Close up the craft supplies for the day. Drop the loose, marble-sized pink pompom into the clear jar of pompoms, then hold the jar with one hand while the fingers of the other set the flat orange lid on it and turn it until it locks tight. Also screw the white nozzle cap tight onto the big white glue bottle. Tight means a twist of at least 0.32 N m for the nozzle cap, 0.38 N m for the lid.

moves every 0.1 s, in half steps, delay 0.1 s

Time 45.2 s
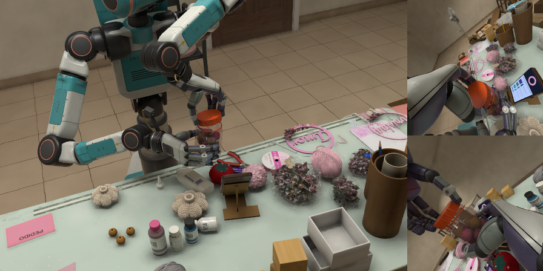C536 R489677486597501524524501403062t515508623i520587622m503584623r487585620l472593603e364706524 L489657487500600496413498451060t515489623i522415623m504414623r487422620l472422607e509593543

Rt503539488r501495500 L498500500
hold
Lt500468490r501505499
L500504500
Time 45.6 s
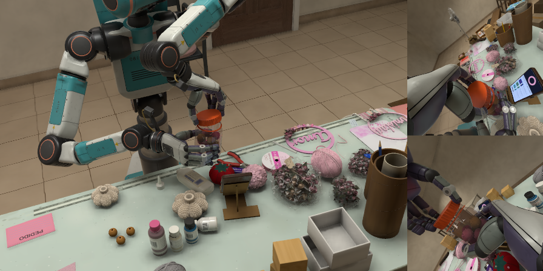C536 R489677486597500524524501403062t515508623i520587622m503584623r487586620l472593603e364706524 L488657487500600496413498451060t514489623i522415623m504414623r487422620l472422607e509593543

hold
L500502498
L498498498
L498500500
L498502502
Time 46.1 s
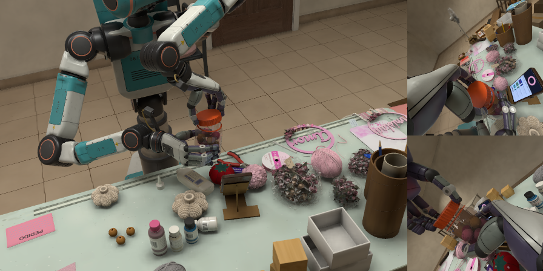C536 R489677486597500524524501403062t515508623i520587622m503584623r487586620l472593603e364706524 L488657487500600496413498451060t514489623i522415623m504414623r487422620l472422607e509593543

hold
L498504500
L500504500
L498502498
hold
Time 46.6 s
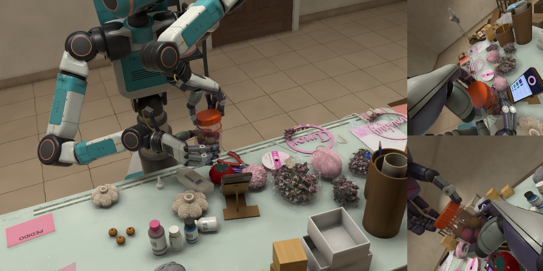C536 R489677486597500524524501403062t514508623i520587622m503584623r487586620l472593603e364706524 L488657487500600496413498451060t514489623i522415623m504414623r487422620l472422607e509593543

hold
Lt501468490i499525498
L498502498
L498502498498504500500
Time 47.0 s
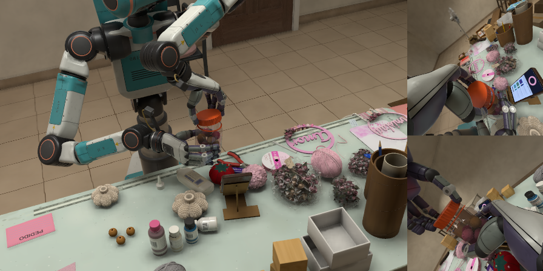C536 R489677486597500524524501403062t515508623i520587622m503584623r487586620l472593603e364706524 L488657487501600496413498451060t514489623i522415623m504414623r487422620l472422607e509593543

L498500498498520500500
L498500500500542500500
L498500500500566498500
L498500502500584496500
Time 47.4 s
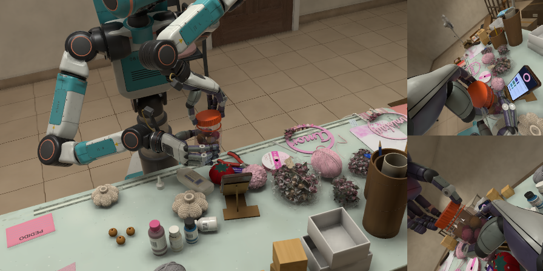C536 R489677486597500524524501403062t515508623i520587622m503584623r487586620l472593603e364706524 L488657487500600495406499465060t515489623i522415623m504414623r487422620l472422607e511592544

L498500502500590496500
L498500502500590496500
L498500500500590496500
L498500502500592496500
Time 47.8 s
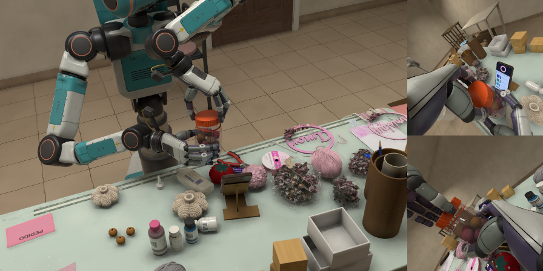C536 R489677486597500524524500403062t515508623i520587622m503584623r487586620l472593603e364706524 L488657487500600495405502530060t515489623i522415623m504414623r487423620l472422607e521591552

Rt502538488m501490498 L498502502500592496500
L498502502502590496500
L498500502502590496500
L498500504500592496500
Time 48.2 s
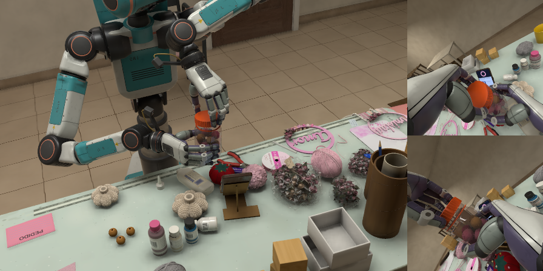C536 R489677486597500524524500403062t515508623i520587622m504584623r487586620l472593603e364706524 L487658487500600496447504584060t515489623i522415623m504414623r487423620l472422607e537596562

L498502504500592496500
L498502504500590496500
L500502502500590496500
L502502502500592496500t503468490i498524498
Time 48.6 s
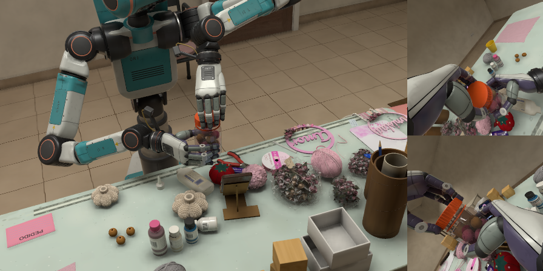C536 R489677487597500524524500403062t514508623i521587622m504584623r487586620l472593603e364706524 L487658487501600496505504600060t514489623i522415623m504414623r487422620l472422607e550607571

L502502502500592496500
L500502502500592496500
L500502502500592496500
L500502502500594496500
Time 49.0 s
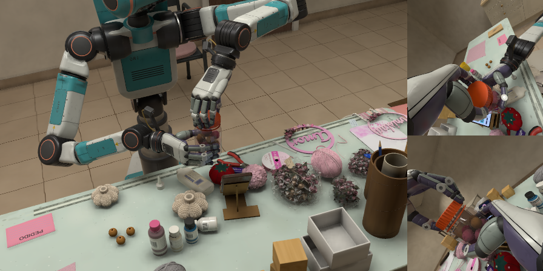C536 R489677486597500524524500403062t514508623i521587622m504584623r487586620l472593603e364706524 L488658488501600495573503568060t516489623i522415623m504415623r487423619l472422607e554619570

L500502504502594496500
L500504502501592494500
L502504502499588494500
L502502502499584494500t499468490r501503500
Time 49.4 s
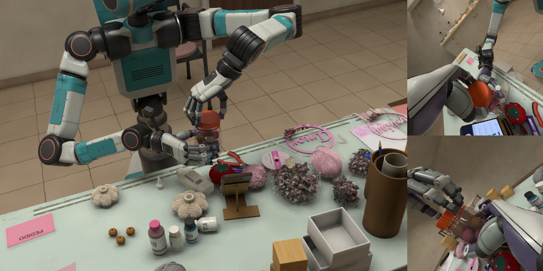C536 R489677487597500523523500403062t514508623i521586622m504584623r487587620l472593603e364706525 L488659488500600495600501505059t517490623i522415623m504415623r487424619l472422607e549627558

L502502502501574494500
L500502500501560494500
L500504502501552494500
L500502502501548494500
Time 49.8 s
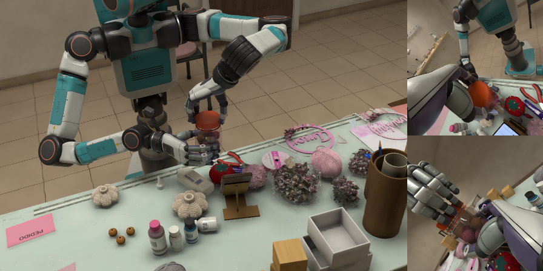C536 R489677486597500523523500403062t514508623i521586622m504584623r487587620l472593603e365706525 L488659488499600495588499452059t517490623i522415623m504415623r488423620l472422607e539629546

L500502500499548494500
L500502500499548494500
Rt505539488r500495500 L500502500501546494500
L500502500501546494500t498468490
